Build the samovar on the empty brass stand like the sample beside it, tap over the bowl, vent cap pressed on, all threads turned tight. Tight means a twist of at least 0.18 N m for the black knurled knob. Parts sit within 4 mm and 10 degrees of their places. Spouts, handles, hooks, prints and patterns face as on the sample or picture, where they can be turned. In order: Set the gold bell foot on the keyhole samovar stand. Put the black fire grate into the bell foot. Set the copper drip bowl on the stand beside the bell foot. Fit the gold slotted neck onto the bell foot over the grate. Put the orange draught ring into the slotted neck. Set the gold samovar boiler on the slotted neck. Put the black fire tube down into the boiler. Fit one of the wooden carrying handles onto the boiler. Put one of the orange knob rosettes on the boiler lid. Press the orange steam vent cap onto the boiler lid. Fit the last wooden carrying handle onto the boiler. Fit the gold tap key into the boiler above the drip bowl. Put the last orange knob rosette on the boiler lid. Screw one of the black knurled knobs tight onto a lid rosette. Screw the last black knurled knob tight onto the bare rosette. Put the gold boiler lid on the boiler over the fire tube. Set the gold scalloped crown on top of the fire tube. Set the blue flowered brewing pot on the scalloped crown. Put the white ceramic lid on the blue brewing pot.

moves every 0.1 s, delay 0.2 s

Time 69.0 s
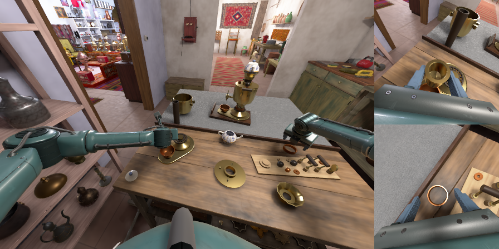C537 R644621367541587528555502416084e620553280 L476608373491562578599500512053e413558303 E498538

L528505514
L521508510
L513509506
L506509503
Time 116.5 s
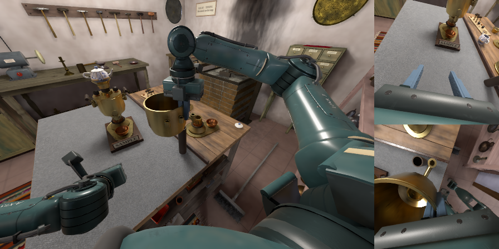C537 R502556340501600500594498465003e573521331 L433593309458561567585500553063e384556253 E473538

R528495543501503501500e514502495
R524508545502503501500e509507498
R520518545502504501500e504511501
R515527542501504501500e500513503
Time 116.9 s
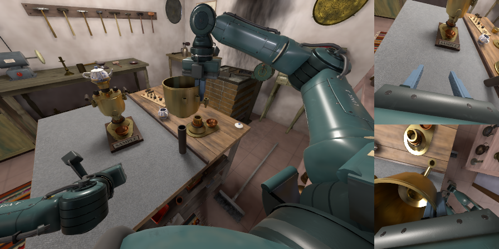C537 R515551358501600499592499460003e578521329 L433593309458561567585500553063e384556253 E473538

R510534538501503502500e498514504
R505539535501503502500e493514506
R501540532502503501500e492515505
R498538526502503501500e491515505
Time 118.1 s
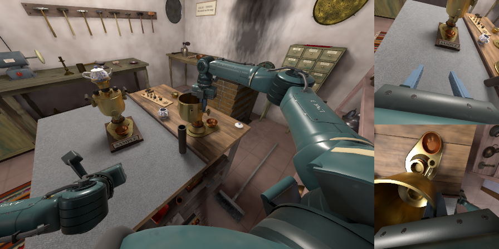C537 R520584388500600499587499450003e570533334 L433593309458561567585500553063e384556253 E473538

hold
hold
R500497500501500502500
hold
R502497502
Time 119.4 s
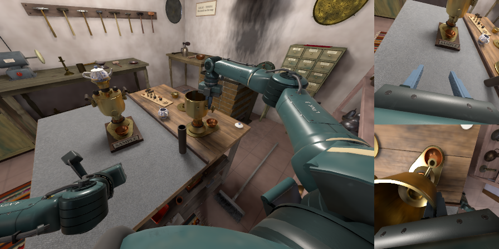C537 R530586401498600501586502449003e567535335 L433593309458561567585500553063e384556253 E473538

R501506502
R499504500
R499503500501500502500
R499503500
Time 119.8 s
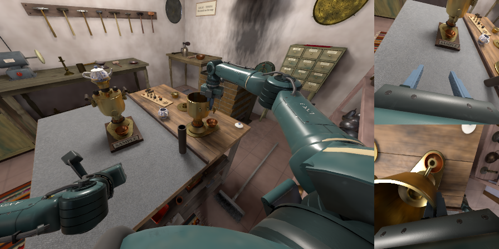C537 R532590403498600501586502449003e566537335 L433593309458561567585500553063e384556253 E473538

R499502500
R499500500
hold
hold
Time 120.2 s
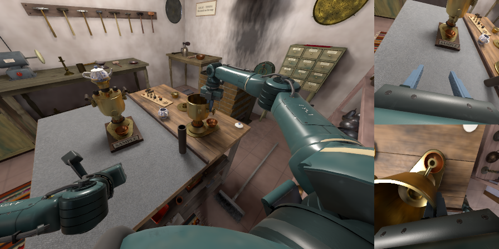C537 R531592403498600501586502449003e566538335 L433593309458561567585500553063e384556253 E473538

R499500500500500500510
hold
hold
hold
R501499500
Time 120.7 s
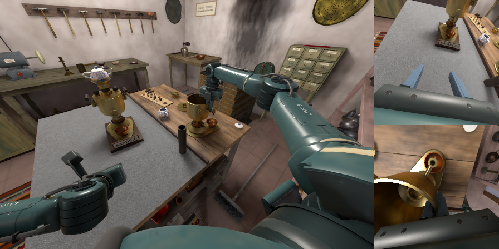C537 R531592403499600501586502449013e565538336 L433593309458561567585500553063e384556253 E473538

R501493500
R501486500
R500480500
R500477500
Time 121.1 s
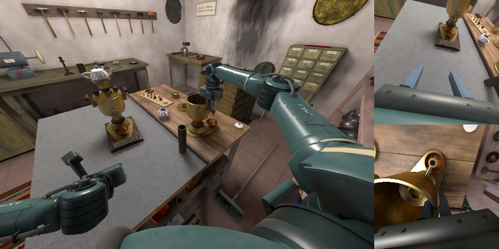C537 R531589403498600501586502449013e565537335 L433593309458561567585500553063e384556253 E473538

R500477500e497487500
R499477500500499500500
R498478498501498499500
R495481494504495498500
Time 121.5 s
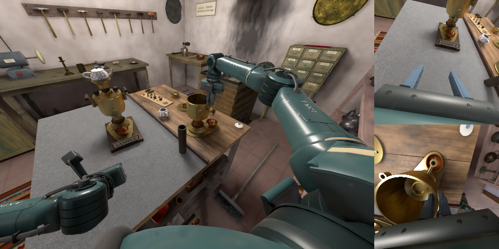C537 R531580403498600501586502449013e564532335 L433593309458561567585500553063e384556253 E473538

R491484488506490497500
R487488483508487496500
R483493480509486496500
R482496479510486497540
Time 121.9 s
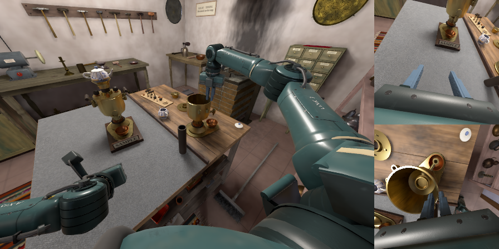C537 R528572399501600508591502459013e570529333 L433593309458561567585500553063e384556253 E473538

R482498479510486498540e516496494
R481500478510485498540
R481502478510485498540
R481503479509486499537
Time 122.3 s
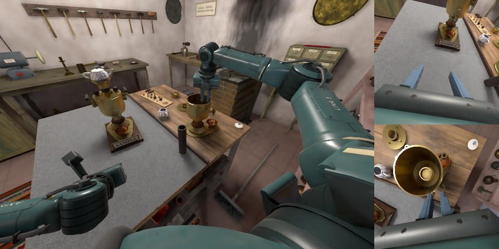C537 R521571390503597525598502480026e578528331 L433593309458561567585500553063e384556253 E473538

R480504479509486500500
R480505479510486500500
R480506479510486500500
R481508479510486501500
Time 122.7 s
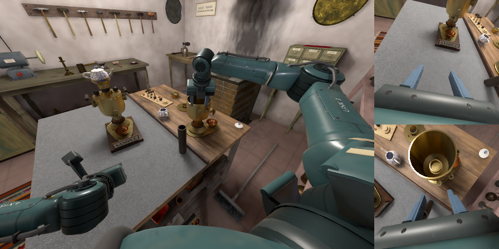C537 R512572380497592540600502503062e582529329 L433593309458561567585500553063e384556253 E473538

R481509479510486502500
R481510480510485503500
R481512480509485503500e505506498
R483514483509487503500e506505498
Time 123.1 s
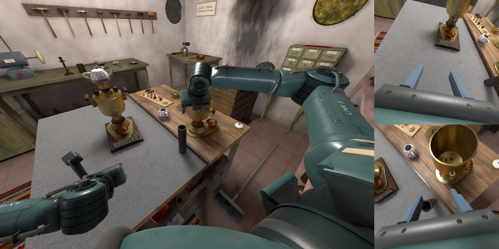C537 R503576371486584552597501524067e585532328 L433593309458561567585500553063e384556253 E473538

R487515487508489503500
R491513491505491503500
R495509495503494502500
R498506497502497501500
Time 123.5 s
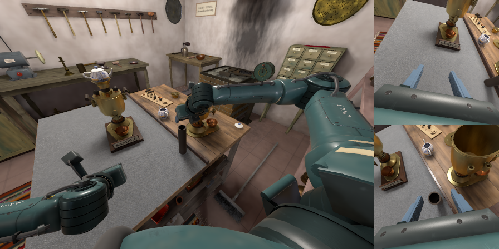C537 R497581364472576559591501542067e587535327 L433593309458561567585500553063e384556253 E473538

R499502499
hold
hold
hold
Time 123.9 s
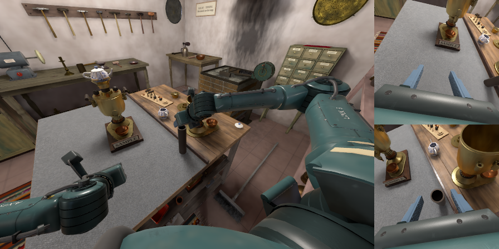C537 R496583363468574559589501546067e587536327 L433593309458561567585500553063e384556253 E473538

hold
R498503503
R496506505
R496512506
R496517507
R497520505
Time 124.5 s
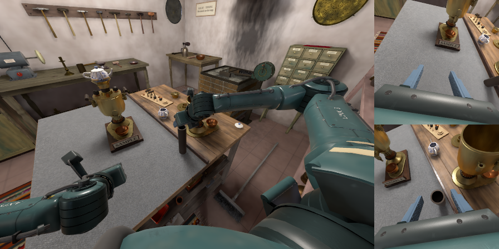C537 R495585364468574559589501546067e586537328 L433593309458561567585500553063e384556253 E473538

R499520501
R500520499
R500519500
R500515500
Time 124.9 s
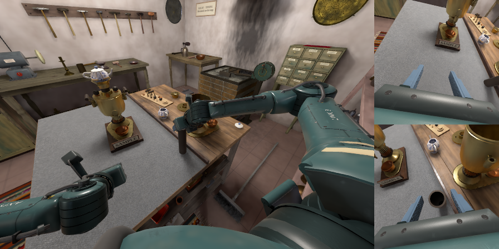C537 R494594366468574559589501546067e584540329 L433593309458561567585500553063e384556253 E473538

R500510500
hold
R500501500
R500500500500500500460
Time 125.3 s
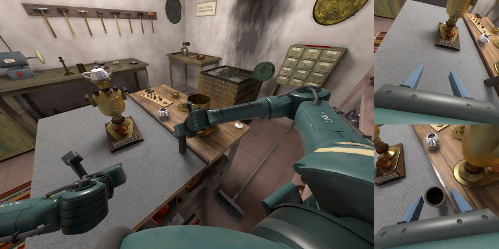C537 R493600366468574559589502546067e583542329 L433593309458561567585500553063e384556253 E473538

R500500500500500500460
R500500500500500500460
R500500500500500500460
R500500500500500500460
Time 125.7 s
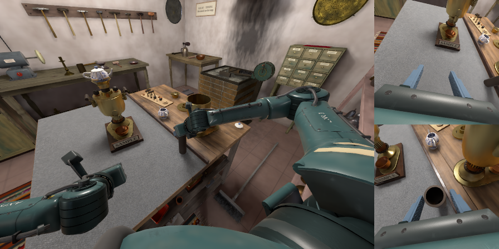C537 R493600366468574559589502546054e583542329 L433593309458561567585500553063e384556253 E473538

R500500500500500500460
R500500500500500500490
R500500500500500500490
R500500500500500500490
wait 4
R500495500
R500489499
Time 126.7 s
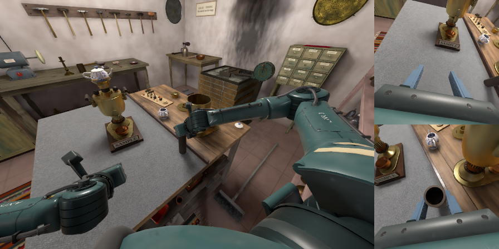C537 R493600366468574559589502546041e583542329 L433593309458561567585500553063e384556253 E473538

R500481499500500500500
R499475498500501500500
R497468494500503500500
R496462491500506500500e492483503
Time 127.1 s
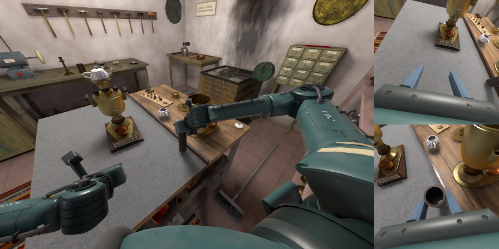C537 R493593365469574559589502545041e584540329 L433593309458561567585500553063e384556253 E473538

R499454497501508500500e493478502
R503450505501509500500e496477500
R507450513500509500500
R510451519500510500500
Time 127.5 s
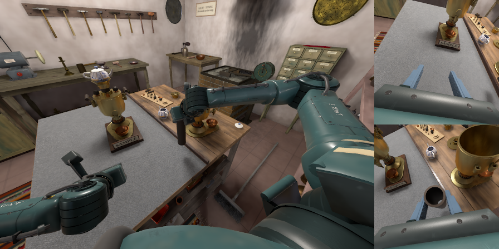C537 R494573364476574562594501535041e582531329 L433593309458561567585500553063e384556253 E473538

R512453523500510500500
R513455527501509500500
R515458531501509501500
R516462533501509501500
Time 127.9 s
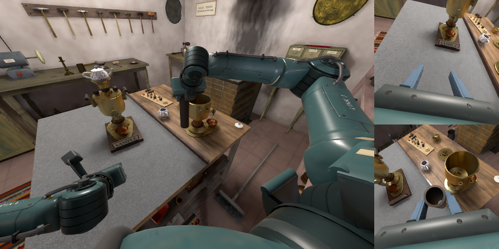C537 R499553374485575565598501522041e580523329 L433593309458561567585500553063e384556253 E473538

R518467536501509500500
R519473539501509500500e493489500
R519482538501508500500
R516491533500507500500
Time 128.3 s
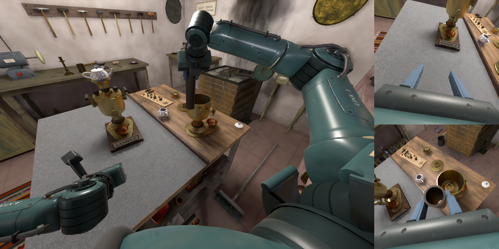C537 R507538390494574567600502508041e577519329 L433593309458561567585500553063e384556253 E473538

R512499524500505500500
R507502515501503500500
hold
R501500501
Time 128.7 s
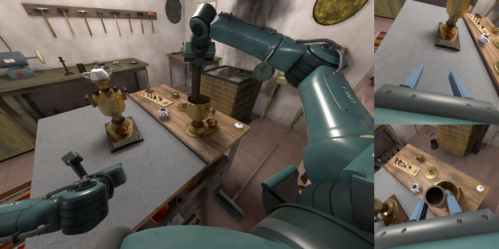C537 R512537401499574567600502500041e575519330 L433593309458561567585500553063e384556253 E473538

hold
hold
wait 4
R501500503
R503500508
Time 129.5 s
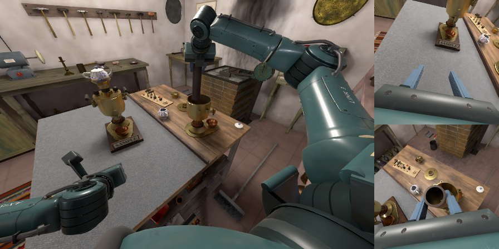C537 R512537401499574567600502500041e575519330 L433593309458561567585500553063e384556253 E473538

R506501515
R509504520
R510513521499500499500
R508521518
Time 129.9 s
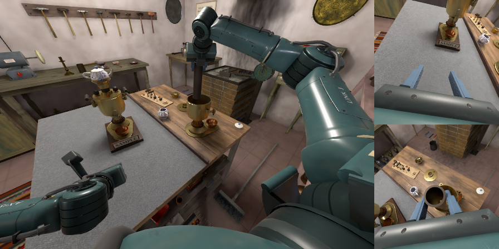C537 R515538408499574567600502500041e574520330 L433593309458561567585500553063e384556253 E473538

R504528510
R502532503
R501533500e506509500
R500531499
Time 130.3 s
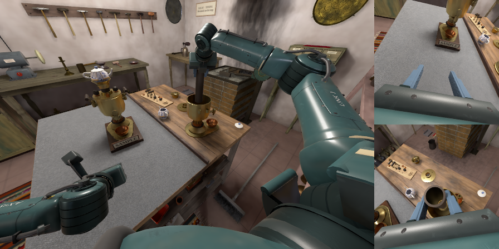C537 R517550413500575566600501499041e574525331 L433593309458561567585500553063e384556253 E473538

R499525499
R500519500
R500515499
R500511499
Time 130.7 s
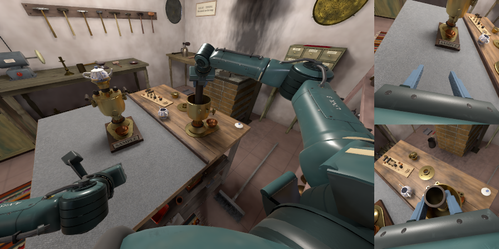C537 R517562413500575566600501499041e576528331 L433593309458561567585500553063e384556253 E473538

R500509500
R500509500
R500507500
R500505499
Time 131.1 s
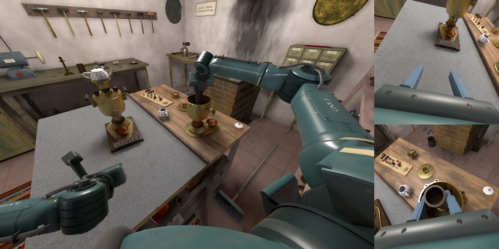C537 R517566413500575566600501499041e576530332 L433593309458561567585500553063e384556253 E473538

R500504499
R500504500
R500503500
hold
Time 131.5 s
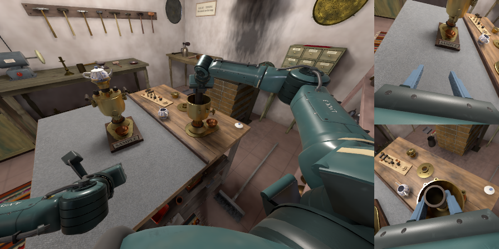C537 R517569413500575566600501499041e577531332 L433593309458561567585500553063e384556253 E473538

hold
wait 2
R500504500
R500509500
R500510500
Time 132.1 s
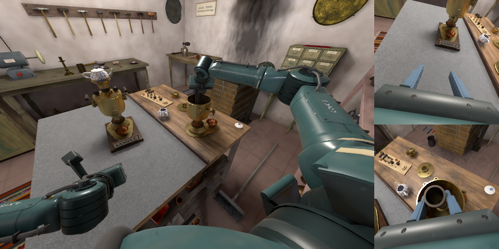C537 R517570413499575566600501499041e576532332 L433593309458561567585500553063e384556253 E473538

R500507500
hold
hold
hold
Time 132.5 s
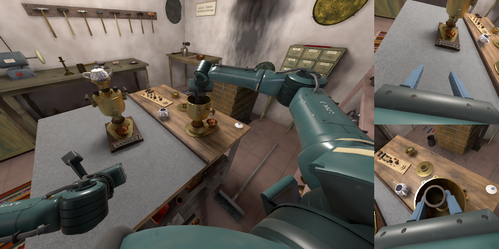C537 R517573413500575567600501499041e577533332 L433593309458561567585500553063e384556253 E473538

R500502500500500500510
hold
hold
hold
R500496500
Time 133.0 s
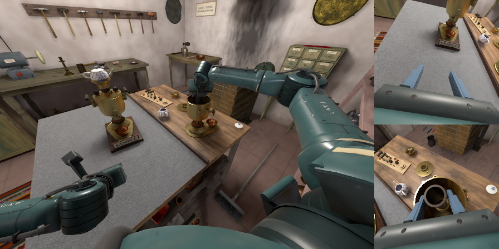C537 R517573413500575567600501499051e577533332 L433593309458561567585500553063e384556253 E473538

R500491500
R500486500
R500481500
R499477499
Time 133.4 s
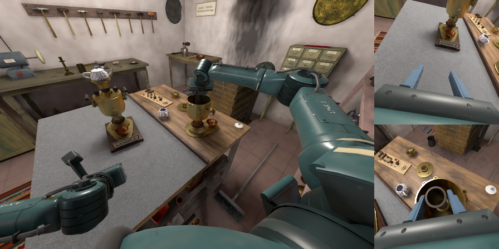C537 R517570413499574567600501499051e577532332 L433593309458561567585500553063e384556253 E473538

R499475499500499500500
R496476491500497500500
R490476479500493500500
R485479466500490500500e513491493
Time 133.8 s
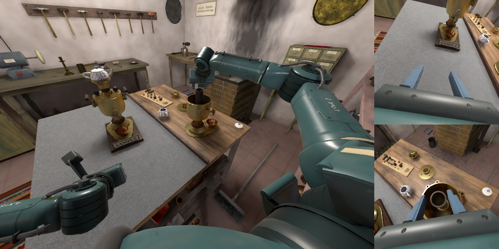C537 R516559411498575567600501502051e577529331 L433593309458561567585500553063e384556253 E473538

R481485458499488500500e515493492
R479492453499488500500e513495493
R478497451500488500500
R478499451500488500500
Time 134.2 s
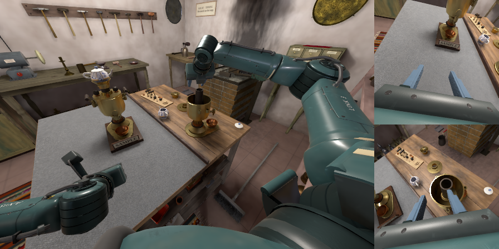C537 R508552394487575565598501519051e582526328 L433593309458561567585500553063e384556253 E473538

R477499451499487500500
R479499455499488500500
R482498461499490501500
R486498469499492501500
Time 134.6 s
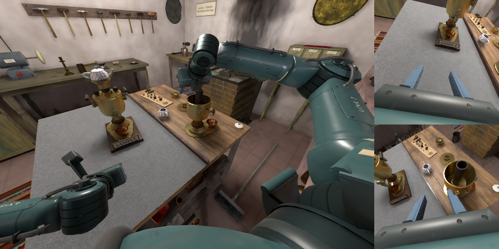C537 R499552373475574562593500537051e585525327 L433593309458561567585500553063e384556253 E473538

R491498480500495500500
R495499490
R498499496499499500500
R500500499
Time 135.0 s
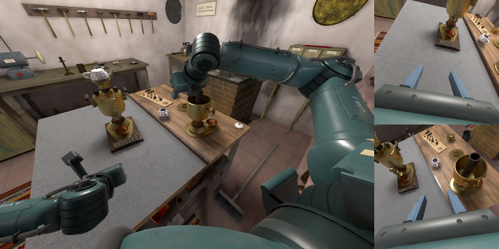C537 R495551363470574560590501544051e584524327 L433593309458561567585500553063e384556253 E473538

hold
hold
B500501501
B499504505
B497508511
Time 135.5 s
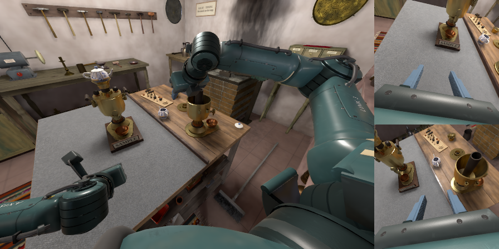C537 R495551363470575559590501544051e584524327 L433593309458561567585500553063e384556253 E473538

B495512517
B494515522
B493519528
B492522533
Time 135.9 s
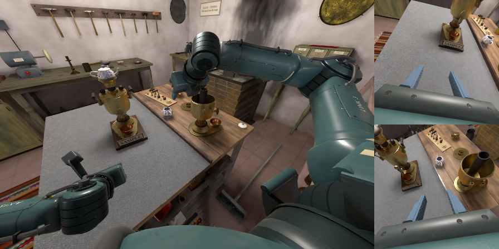C537 R495551363470575559590501544051e583524327 L433593309458561567585500553063e383556251 E473538

B490525537
B489528540
B488531544
B487533547
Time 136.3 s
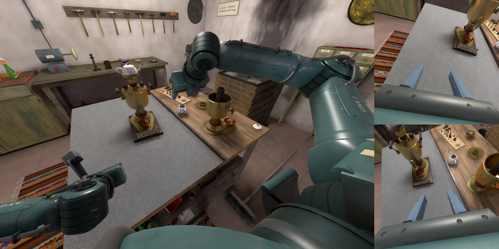C537 R495551363470575559590501544051e581524327 L433593309458561567585500553063e382556249 E473538

B487534550
B486535552
B485536553
B485537554
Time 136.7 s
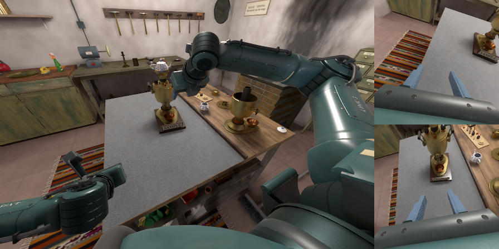C537 R495551363470575559590501544051e581524327 L433593309458561567585500553063e382556249 E473538

B485537554
B485536553
B486535552
B487534551
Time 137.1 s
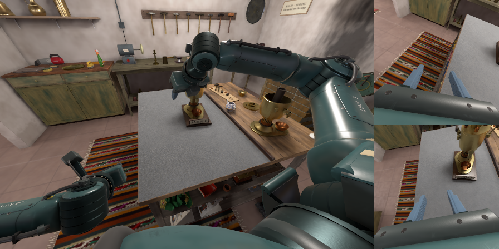C537 R495551363470575559590501544051e581524327 L433593309458561567585500553063e382556249 E473538

B487533548
B488531545
B489528541
B490526537
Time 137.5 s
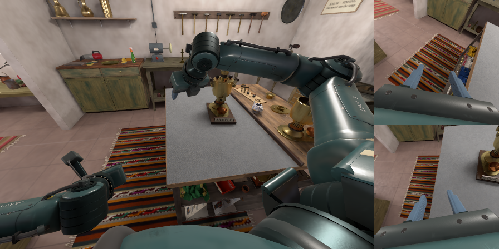C537 R495551363470575559590501544051e581524327 L433593309459561567585500553063e383556250 E473538

B491523533
B493520529
B494516524
B495512518
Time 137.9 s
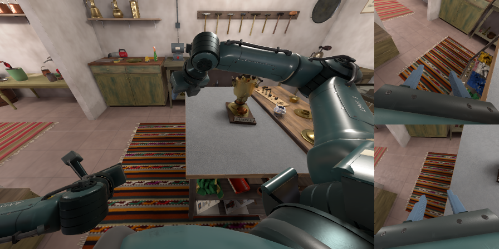C537 R495551363470575559590501544051e583524327 L433593309459561567585500553063e383556251 E473538

B497508512
B499505507
B501502502
B504502497
